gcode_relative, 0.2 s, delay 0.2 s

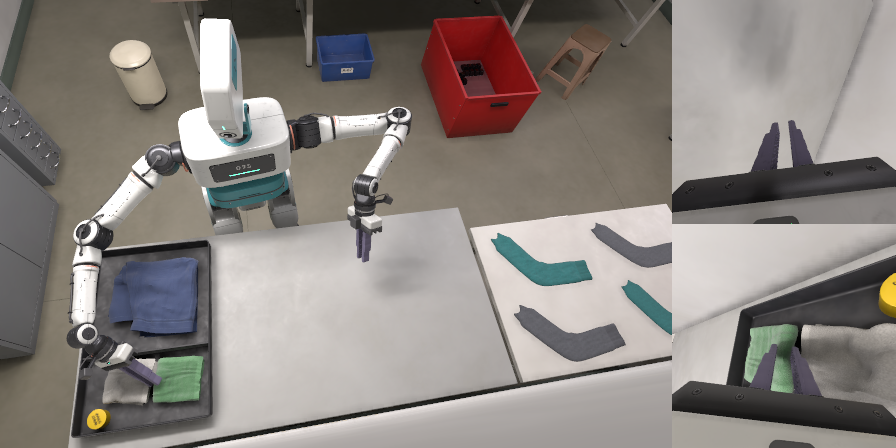R 655 -427 54, 55 46 -70, -16 -76 -63, 26. L 479 315 185, 56 -12 -82, 81 27 51, 18. Base. Camera 918 -2 1429, -41 19 -89, 29 95 7

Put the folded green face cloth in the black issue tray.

T1 G91 G1 X-6.9 Y-3.5 Z11.6 A-0.7 B0.1 C0.1 S25.7
